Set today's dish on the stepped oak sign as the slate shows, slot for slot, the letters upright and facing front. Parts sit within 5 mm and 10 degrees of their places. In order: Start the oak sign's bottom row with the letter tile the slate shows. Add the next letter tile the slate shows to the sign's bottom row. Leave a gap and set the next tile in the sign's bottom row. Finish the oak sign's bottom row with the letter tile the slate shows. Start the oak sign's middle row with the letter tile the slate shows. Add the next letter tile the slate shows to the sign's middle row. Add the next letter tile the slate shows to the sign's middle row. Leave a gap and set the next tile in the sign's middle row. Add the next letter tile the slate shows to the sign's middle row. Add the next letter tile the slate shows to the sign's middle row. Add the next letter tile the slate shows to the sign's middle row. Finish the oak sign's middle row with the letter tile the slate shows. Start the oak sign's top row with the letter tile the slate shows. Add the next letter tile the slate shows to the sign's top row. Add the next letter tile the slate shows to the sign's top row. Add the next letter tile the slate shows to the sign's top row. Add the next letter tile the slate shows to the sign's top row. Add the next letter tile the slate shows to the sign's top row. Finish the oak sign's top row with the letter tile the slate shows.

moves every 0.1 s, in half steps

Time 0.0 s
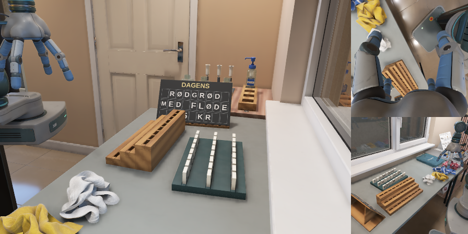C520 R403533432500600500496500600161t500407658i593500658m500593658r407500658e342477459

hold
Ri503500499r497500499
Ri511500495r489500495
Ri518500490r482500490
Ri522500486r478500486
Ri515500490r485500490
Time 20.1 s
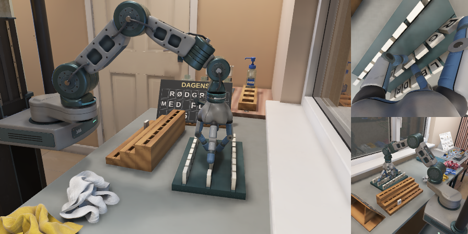C520 R532596455500600500598500480013t500485658i625500637m500516658r375500637e468496460

Ri502500498m500494500
hold
Rt500503499m500495498
Rt500505498m500493497
Rt500506498m500491496
Rt500507497m500490495
Rm500489494
Rt500507496
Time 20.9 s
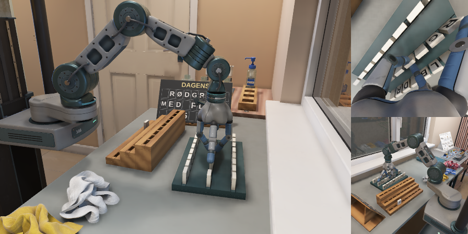C520 R531596455500600500598500480006t500488658i626500636m500513658r374500636e468496460

hold
hold
R500492500
R500482500
R500472500
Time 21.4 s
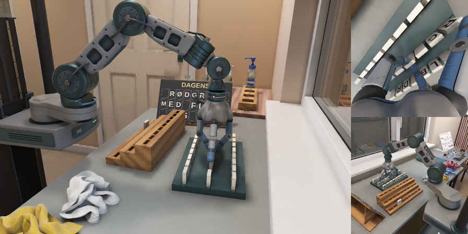C520 R532594455501600500598499480006t500488658i626500636m500513658r374500636e467496460

R496466501500498500500
R477460506500488500500
R455458512500478500500
R442460517500468500500
R441462523502458500500e440468495
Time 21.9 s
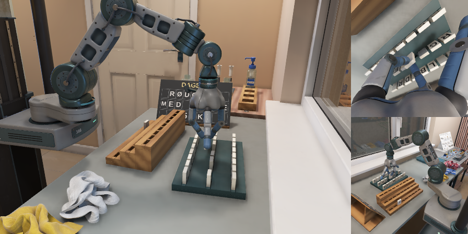C520 R523584457501600500600499495006t500488658i626500636m500513658r374500636e458488461

R440466525502448500500
R439468529502442500500
R440470535502436500500
R440474539502432500500
R440478539502430498500
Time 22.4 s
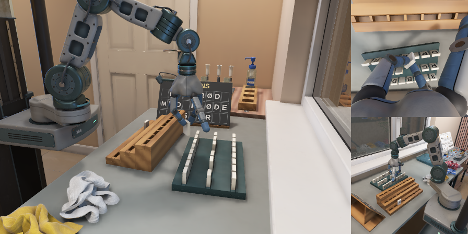C520 R507576466502600502587497549006t500488658i626500636m500513658r374500636e441480460

R439480541502426498500
R438484545502424498500
R438488545502422498500
R440492548503420496500
R442496548503420496500
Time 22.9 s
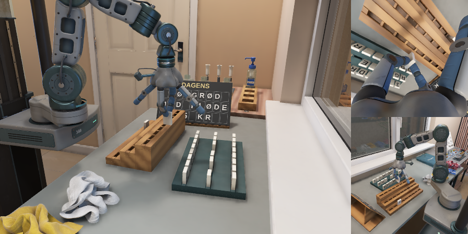C520 R491572478502600505533494594006t500488658i626500636m500513658r374500636e425476459

R444502546501420496500
R447508545501422494500
R449512545501424494500
R451516544501424494500
R455524542501426494500
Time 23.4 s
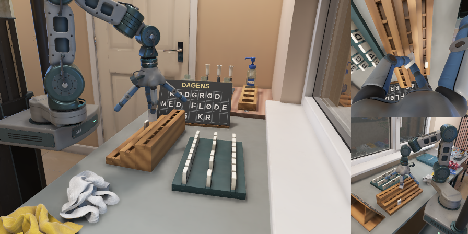C520 R476574490503600508462494592006t500488658i626500636m500513658r374500636e416476458

R458528539501430494500
R465532536501434494500
R469534533501438494500
R476536528501446494500
R481536523501452494500
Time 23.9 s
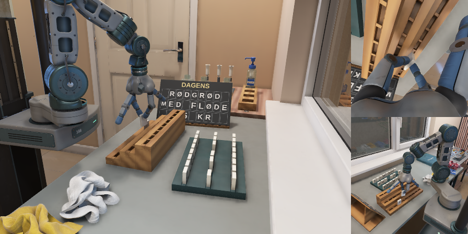C520 R467583499504599510416497554006t500488658i626500636m500513658r374500636e417476459

R488534518501460496500
R493530515500468498500
R496520509500480498500e513508505
R499512504500490498500
hold
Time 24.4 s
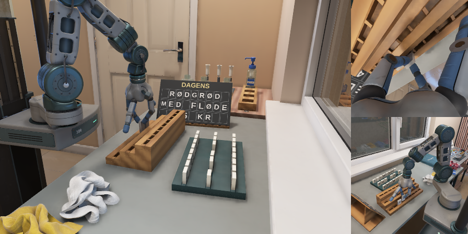C520 R465590502503599511405500531006t500488658i626500636m500513658r374500636e421477462

hold
R500500500500500500500
hold
R500502500
R500508500
